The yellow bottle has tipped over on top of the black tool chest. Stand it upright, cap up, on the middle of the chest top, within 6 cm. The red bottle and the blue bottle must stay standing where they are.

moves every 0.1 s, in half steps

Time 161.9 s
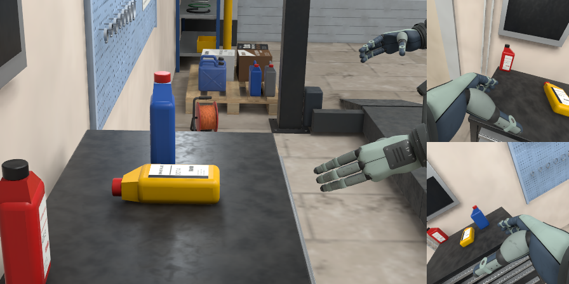C520 R600581633445529421421512560081t513490603i518589604m503590605r489590602e717573646 L550593485453554570582497557080t513510603i518411604m503411605r489410602e612534511

R502498498 L502500498
Lt500501500i500498500
Lt500507497i500492496m500495498r500498499
Lt500513493i500486492m500490494r500492496
Lt499517489i500481487m500483488r500488493
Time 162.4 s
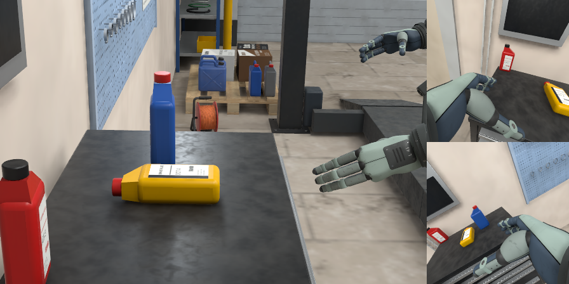C520 R600581633445529421421512560081t513490603i518589604m503590605r489590602e717573646 L550593485454554570582497557080t513520599i518403601m503403601r489405600e612534511

Lt500514489i500486490m500487491r500483488
Li500491492m500491493
Li500496495m500494495r500492493
Lt500502498m500496497
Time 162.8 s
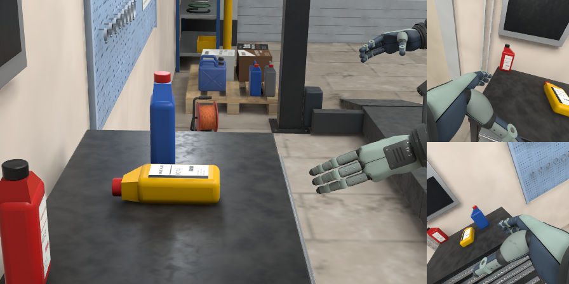C520 R600581633445529421421512560081t513490603i518589604m503590605r489590602e717573646 L550593485454554570582497557080t513530590i518391590m503390592r489390589e612534511

Li500499499
L492502508494506500500
L477506523482514501500e497502516
L460510542468526502500e486504529
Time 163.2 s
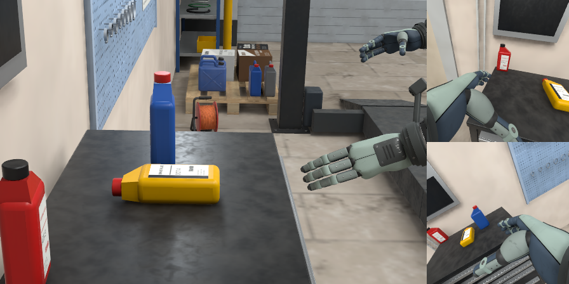C520 R600581632445529421421512560081t513490603i518589604m503590605r489590602e717573646 L547594489458561568586502551080t512531589i518390590m503389591r489389588e612534512

L447514559458536504500
L438518570452540505500
L436520572452544507500e468514544
L438518572454546509500e474514535
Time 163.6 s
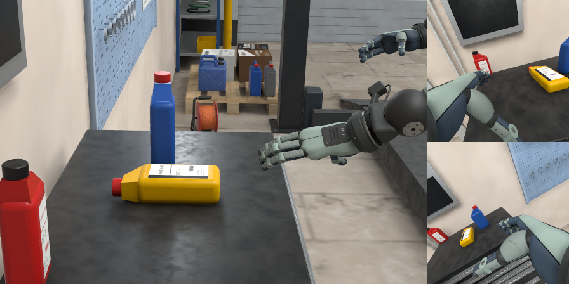C520 R599581633445529421421512560081t513490603i518589604m503590605r489590602e717573646 L534599504475581553597518518080t512531589i518390590m503389591r489389588e604537521

L440516569455544511500e464518540
L442518569457544510500e456524546
L440520571459548512500e458526538
L440522571459548512500e469522522
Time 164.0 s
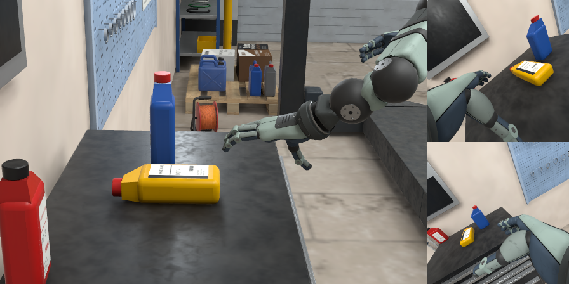C520 R600581633445529422421512560081t513490603i518589604m503590605r489590602e717573646 L521604518483593532594525477080t512531589i518390590m503389591r489389588e596541529

L440520571461548514500
L442518569463548516500
L442520569463550518500
L442520571465552518500
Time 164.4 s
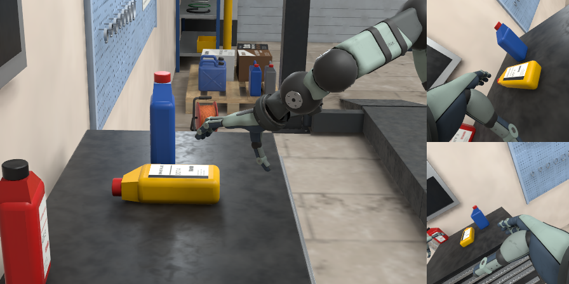C520 R600581633445529421421512560081t513490603i518589604m503590605r489590602e717573646 L508609533480597511575522438080t512531589i518390590m503389591r489389588e589547534

L442520571467552518500
L442522569469552520500
L442522567469552522500
L444522569471554524500
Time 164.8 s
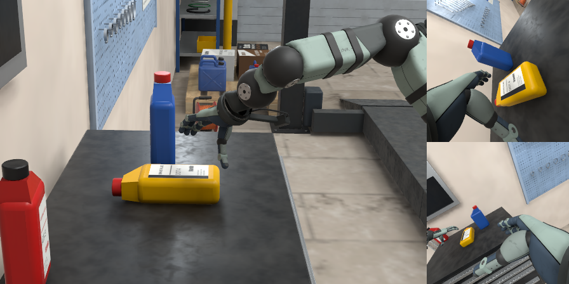C520 R599581633445529421421512560081t513490603i518589604m503590605r489590602e717573646 L494614549468595497542512410080t512531589i518390590m503389591r489389588e579555537

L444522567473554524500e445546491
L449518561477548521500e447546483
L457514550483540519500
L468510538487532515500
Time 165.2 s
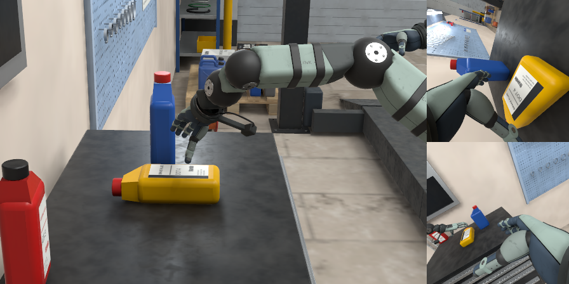C520 R599581633445529421421512560081t513490603i518589604m503590605r489590602e718573646 L483618561454589496508500400080t512531589i518390590m503389591r489389588e568565534

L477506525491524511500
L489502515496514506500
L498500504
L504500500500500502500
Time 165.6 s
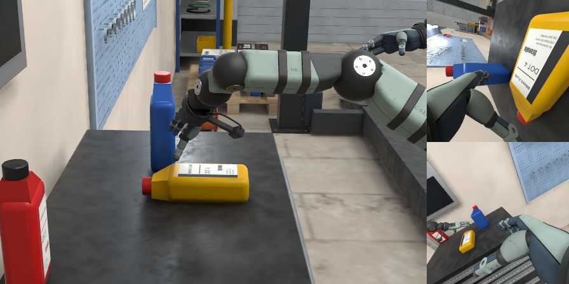C520 R599581632445529421421512560081t513490603i518589604m503590605r489590602e718573646 L481619564451587498499497400080t512531589i518390590m503389591r489389588e563570531

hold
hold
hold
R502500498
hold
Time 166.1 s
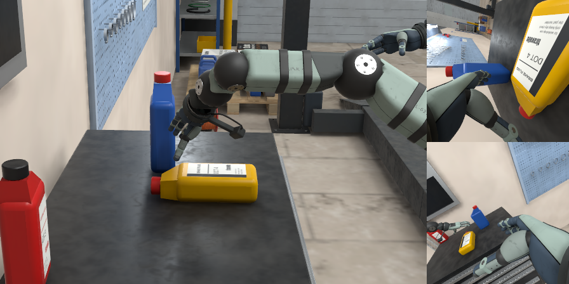C520 R599581633445529421421512560081t513490603i518589604m503590605r489590602e718573646 L481619564450587497499497400080t512531589i518390590m503389591r489389588e564569532

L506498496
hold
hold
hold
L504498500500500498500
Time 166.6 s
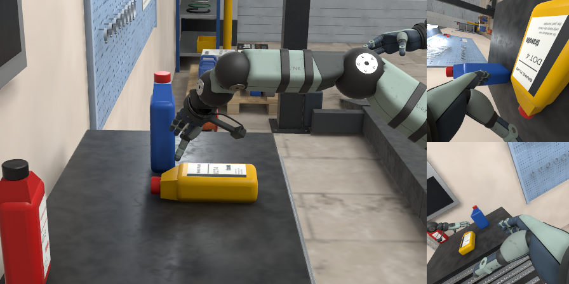C520 R600581633445529421421512560081t513490603i518589604m503590605r489590602e718573646 L481619564450587497500497400080t512531589i518390590m503389591r489389588e564569532

L518500499500500492500
L532502498501502484500
L544504500501502478500e499490484
L550504501501502474500e503486478
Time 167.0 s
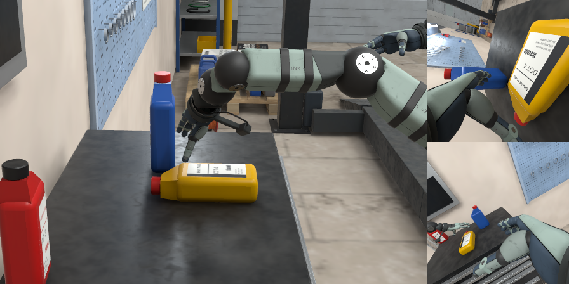C520 R599581633445529421421512560081t513490603i518589604m503590605r489590602e718573646 L487620564459591498498497400080t512531589i518390590m503389591r489389588e564568530

L546502499499500476500e501488480
L536502500499500480500e501494482
L522502501e497498490
Le496504498
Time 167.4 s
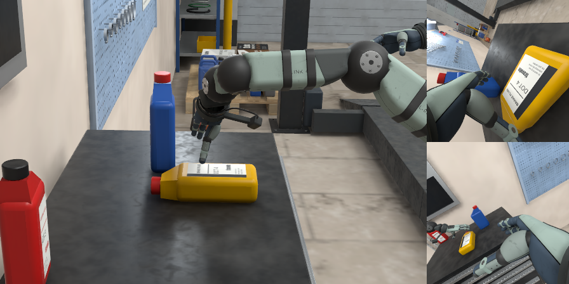C520 R600581633445529421421512560081t513490603i518589604m503590605r489590602e718573646 L494620564472596497498496400080t512531589i518390590m503389591r489389588e565565527

hold
hold
L500512498
L496528496
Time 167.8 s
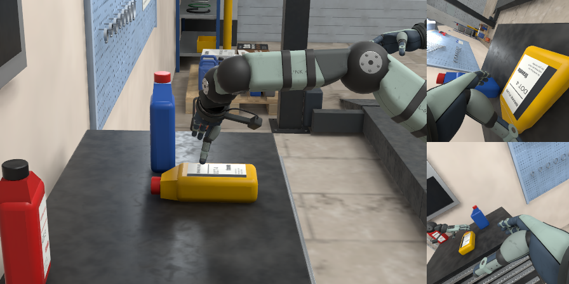C520 R600581633445529421421512560081t513490603i518589604m503590605r489590602e718573646 L494622564472596497498496400080t512531589i518390590m503389591r489389588e565565527

L492542496
L490544499
L490540499
L494530498
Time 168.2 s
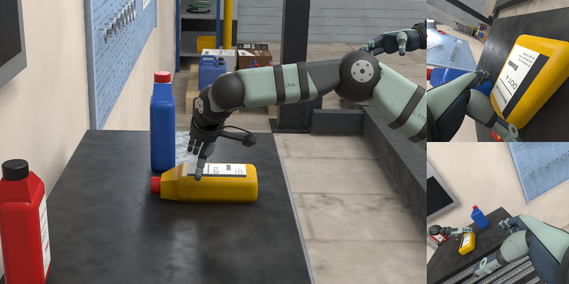C520 R599581633445529421421512560081t513490603i518589604m503590605r489590602e718573646 L491631564472596497498496400080t512531589i518390590m503389591r489389588e562570528

L498520498
L500512498
L502506498
hold
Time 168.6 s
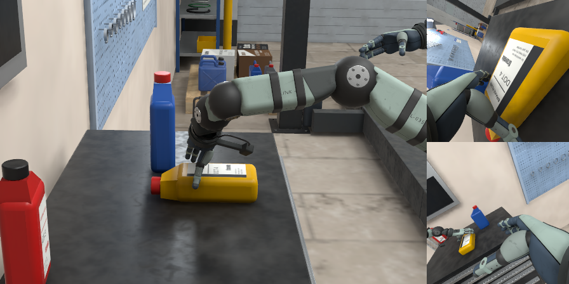C520 R600581632445529421421512560081t513490603i518589604m503590605r489590602e718573646 L491634564472596497498497400080t512531589i518390590m503389591r489389588e561572528

hold
hold
Lt500497503i500505504m500504503r500503503
Lt500495504i500506505m500505504r500505504
Li500506505m500505504r500505504
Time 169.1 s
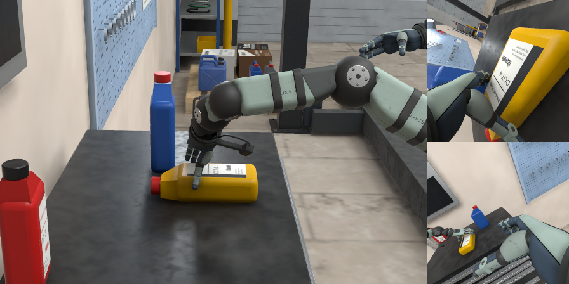C520 R600581633445529421421512560081t513490603i518589604m503590605r489590602e718573646 L491634564472596497498496400080t512528592i518393593m503393594r489393591e561572528

Lt500497502i500501500m500505504r500505504
Lt500498502m500505504r500505504
Lm500505504r500505504
Lt500498502m500505504r500505504
Lt500497502i500499500m500501500r500501500
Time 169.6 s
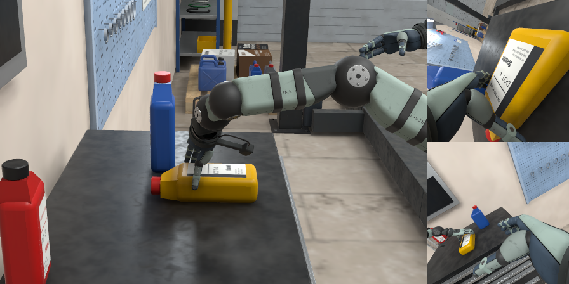C520 R600581633445529421421512560081t513490603i518589604m503590605r489590602e718573646 L491634564472596497498497400080t513525595i518394593m503398599r489398596e561572528

Lt500496503m500500499r500500499
hold
Lt500497502
L502498498
Lt500498501
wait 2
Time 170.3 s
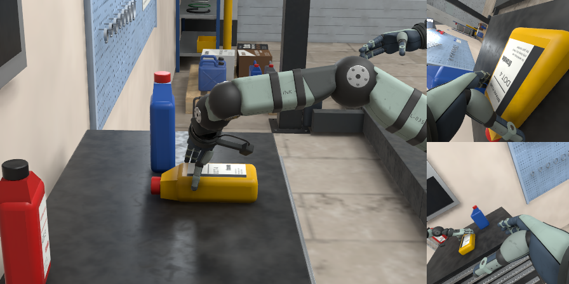C520 R600581633445529421421512560081t513490603i518589604m503590605r489590602e718573646 L491634564472596497498496400080t513519599i518393592m503397597r489397594e561572528

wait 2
Li500502501r501500500
Lt500494502i500507504m500504501r500501501
Lt501479506i500514507m500509503r500503502
Lt503463506i499521508m500514503r500506503
Lt503463504i499521507m500514503r500507503
L502502496t503465503i500521507m500515503r500507503
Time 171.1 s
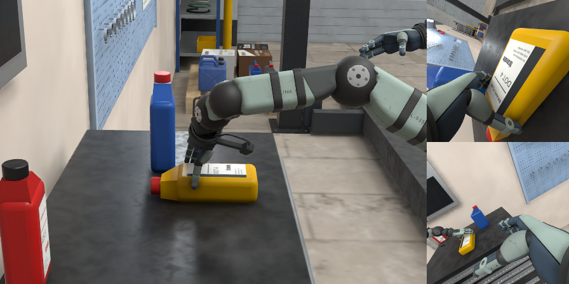C520 R600581633445529421421512560081t513490603i518589604m503590605r489590602e718573646 L491634564472596497498497400080t513509602i517400596m503400598r490399596e561572528

Lt502467503
Li500521507m500516503r500507503
hold
hold
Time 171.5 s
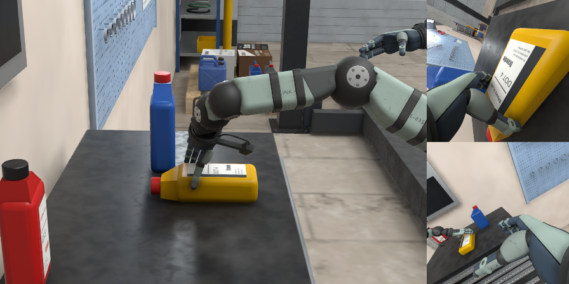C520 R600581633445529421421512560081t513490603i518589604m503590605r489590602e718573646 L491634564472596497497497400080t513507603i517400596m503401599r490401596e561572528

L504492496500500508500
L504480496499500516500
L496462496500500528500t500466501
L484448499502502536500
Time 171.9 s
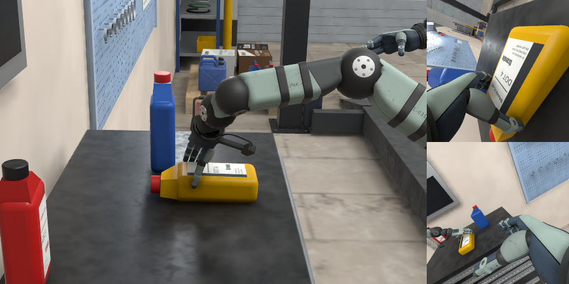C520 R599581632445529421421512560081t513490603i518589604m503590605r489590602e718573646 L489631564462593497498496400080t517509603i517401597m504402600r490402597e565568532

L474444497502504538500t495465501i500519506m500512502
L466450496502504538500
L460458496502504538500
L458466494502504538500
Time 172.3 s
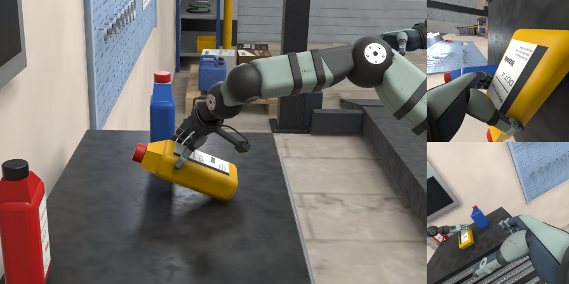C520 R600581633445529421421512560081t513490603i518589604m503590605r489590602e718573646 L481621564439579500496497400080t515509603i518402597m504402600r490402597e569564535

L456466492502506536500t495465501r501505502
L455466490502506536500
L455468490504506538500
L459470490504506540500
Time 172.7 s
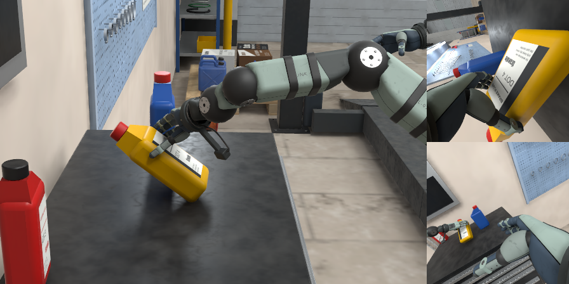C520 R599581633445529421421512560081t513490603i518589604m503590605r489590602e718573646 L469615563420560505492497400080t515509603i519402597m504402600r491402597e567566534

L463474488504504538500t494464501i499518505m500513502
L469476488506504538500
L479478487506504538500
L489482489504504538500
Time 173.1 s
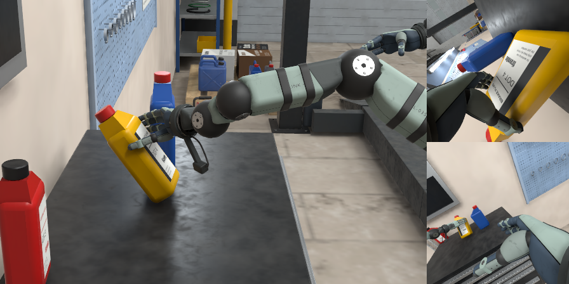C520 R599581632445529421421512560081t513490603i518589604m503590605r489590602e718573646 L461611561407535510489498401080t514509603i519402597m505402600r491402597e564570532

L503496490504504532500
L520506491506502528500
L540506492503500520500
L556506491501500512500
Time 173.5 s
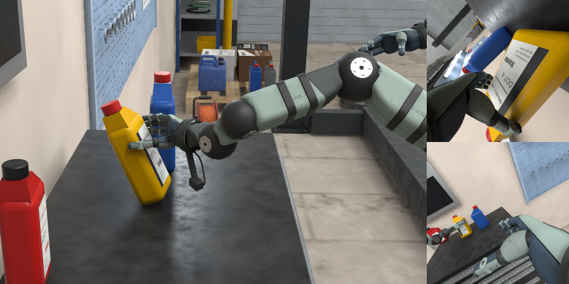C520 R599581632445529421421512560081t513490603i518589604m503590605r489590602e718573646 L463610559402515513487499401080t511509603i518402597m504402599r491402597e564570534

L563506489501500510500
L561506489500500506500
L553504489500500504500t499465502i499517506
L547504489
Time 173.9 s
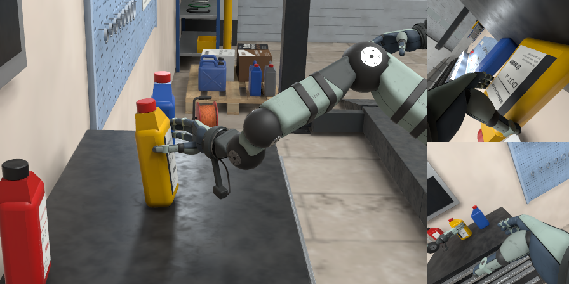C520 R599581633445529421421512560081t513490603i518589604m503590605r489590602e718573646 L475611557401509513487499401080t511509602i519402597m503402599r491401597e568567538

L540504492500500500500
L530502494
L518500497t501464502i498516504m502513503r499506503
L510498497498500496500
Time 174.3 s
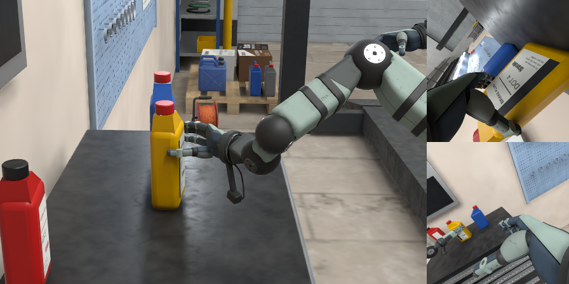C520 R599581633445529421421512560081t513490603i518589604m503590605r489590602e718573646 L481613556401508513487499401080t511510602i519402598m503403599r491402597e570566539

hold
L504496500
hold
Lt502464502i497515504r500507503
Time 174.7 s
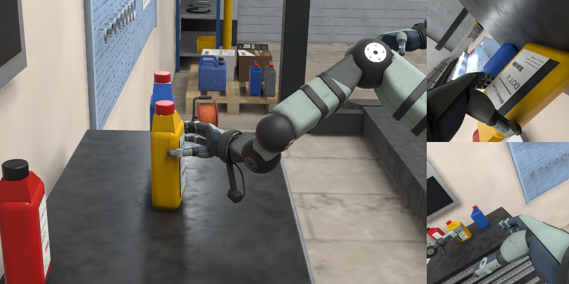C520 R599581633445529421421512560081t513490603i518589604m503590605r489590602e718573646 L481613556401509513487499401080t511510602i519403598m503403599r490402597e570566540

L506498498500500500500t502470503i498511503m501510502r500505502
Lt500491502i499504501m501503501r500502501
Lt499500500i501500500m500499500r500499500
Lt499501500i500499500r500499499
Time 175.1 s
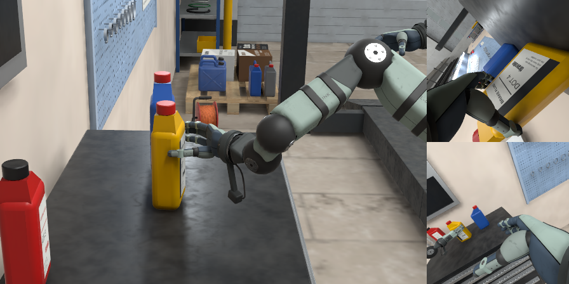C520 R599581633445529421421512560081t513490603i518589604m503590605r489590602e718573646 L481613556401508513487499401080t512512602i519402597m503402599r490401597e570566540

Lt499500500i500499500m500499499r500499499
Lt499500500i500499500m500499499r500499499
Lt498501499i500498498m500497497r500497498
Lt500508495i499493495m500493495r500493495
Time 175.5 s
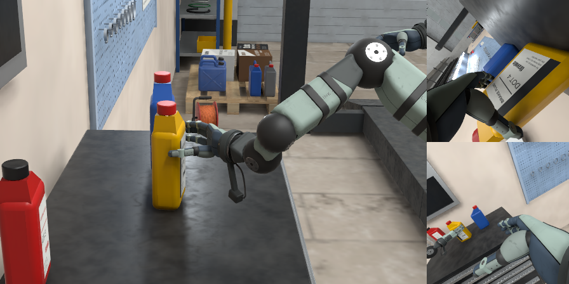C520 R600581633445529421421512560081t513490603i518589604m503590605r489590602e718573646 L481612556401509512487499401080t511515601i519399596m503399597r490398595e570566540

Lt500516488i498491494m500491494r500491493
Lt500515488m500492495r499492493
Lt501508493
Lt501503497i500499499
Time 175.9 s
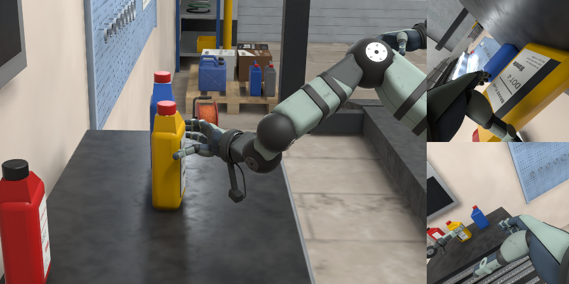C520 R600581633445529421421512560081t513490603i518589604m503590605r489590602e718573646 L481612556401509513487499401080t512530589i518391590m503390591r489389588e570566540

L504496498
L512488497e506486494
L522474497e515468481
L534450494e532446470
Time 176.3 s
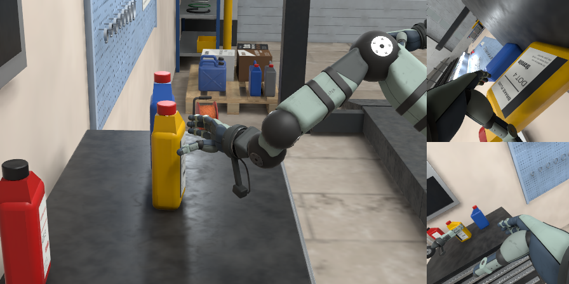C520 R599581633445529421421512560081t513490603i518589604m503590605r489590602e718573646 L484609556401509512487499401080t512531589i518390590m503390591r489389587e572562538

L544430494e549440477
L544418494500502500500
L538414496
L530414496
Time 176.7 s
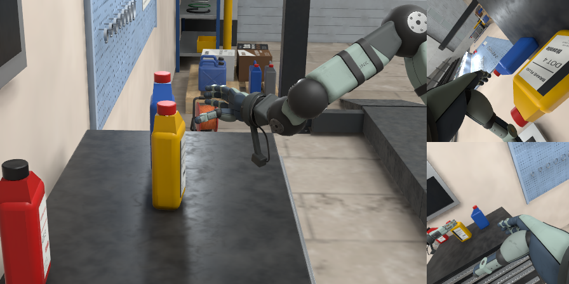C520 R600581632445529421421512560081t513490603i518589604m503590605r489590602e718573646 L492591555401508513487499401080t512531589i518390590m503390591r489389587e583550535

L526414497
L526412495
L526412495
L522424495
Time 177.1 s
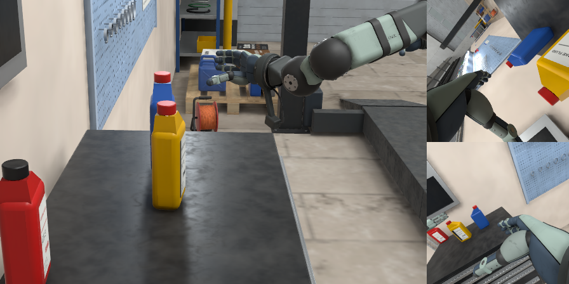C520 R600581633445529421421512560081t513490603i518589604m503590605r489590602e717573646 L497573554401509513487499401080t512531589i518390590m503390591r489389587e596543534

L516442495
L508468498
L502490498
hold
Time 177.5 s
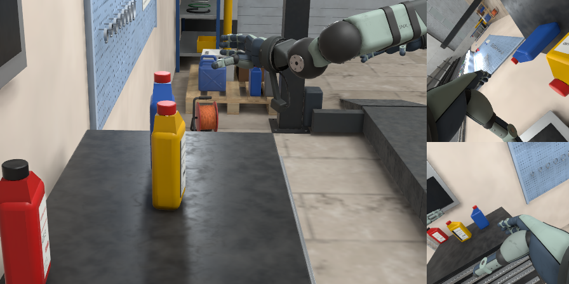C520 R600581633445529421421512560081t513490603i518589604m503590605r489590602e717573646 L499567554401509513487499401080t512531589i518390590m503390591r489389587e600542534

hold
hold
hold
hold
hold
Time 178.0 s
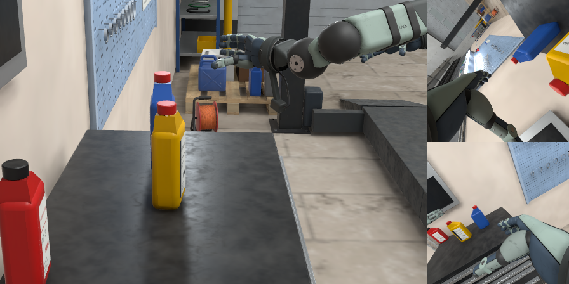C520 R600581633445529421421512560081t513490603i518589604m503590605r489590602e718573646 L499567554401509513487499401080t512531589i518390590m503390591r489389587e600541534

hold
hold
hold
hold
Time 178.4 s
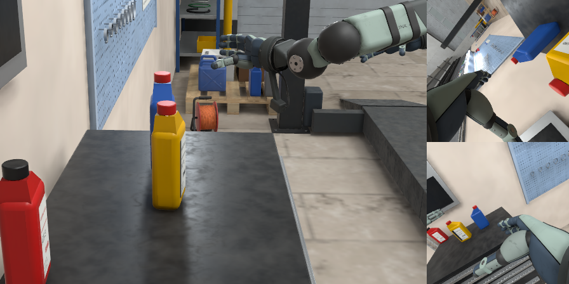C520 R600581633445529421421512560081t513490603i518589604m503590605r489590602e718573646 L499568554401509513487499401080t512531589i518390590m503390591r489389587e600542534

hold
hold
hold
hold
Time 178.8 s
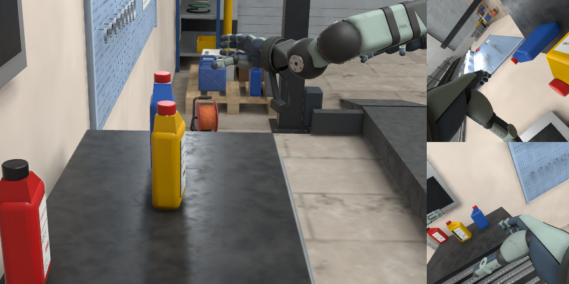C520 R600581633445529421421512560081t513490603i518589604m503590605r489590602e718573646 L499568554401509513487499401080t512531589i518390590m503390591r489389587e600542534

done
